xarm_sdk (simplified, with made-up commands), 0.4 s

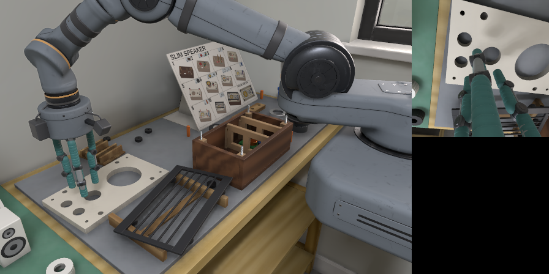R 623 269 79, -2 -1 -100, 85 -53 -1, 43. Base. Camera 20 584 524, 55 -70 -47, -79 -62 0
arm.set_servo_cartesian([623.4, 269.4, 78.7, -179.5, 1.2, 57.7])
arm.set_gripper_position(288)
base.move(0.0, 0.0, 0.0)

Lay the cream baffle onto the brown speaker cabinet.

arm.set_servo_cartesian([631.8, 286.7, 56.6, -179.8, 0.3, 62.5])
